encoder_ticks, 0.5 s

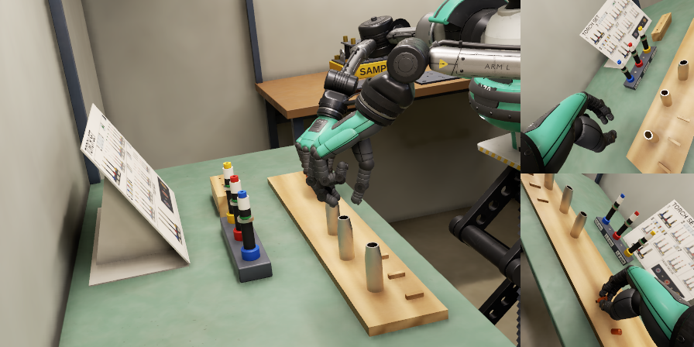R joints 90 74 -97 131 59 -50 37, 430 -169 40, 0 1 -100, 86 51 0, 1, tips 15 39 124, 24 56 125, 6 53 125, -9 41 60, -21 40 54. L joints 116 74 -100 105 97 -60 1, 523 288 179, -1 1 -100, -86 50 1, 18, tips 15 -31 124, 24 -63 125, 7 -63 125, -10 -40 66, -22 -39 59. Torso joints 250. Base. Camera 774 1106 519, -15 -93 -32, -97 20 -12
3077,2893,949,3542,2723,1483,2464,1,15,39,124,24,56,125,6,53,125,-9,41,60,-21,40,54,3364,2893,914,3245,3146,1361,2056,18,15,-31,124,24,-63,125,7,-63,125,-10,-40,66,-22,-39,59,250,0,0,2048

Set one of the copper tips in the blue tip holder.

3203,2768,997,3468,2872,1376,2461,0,16,44,122,23,52,125,6,51,124,-10,42,58,-21,40,54,3367,2893,916,3245,3148,1358,2056,18,15,-30,124,24,-63,125,7,-64,125,-10,-40,66,-21,-39,59,248,0,0,2048
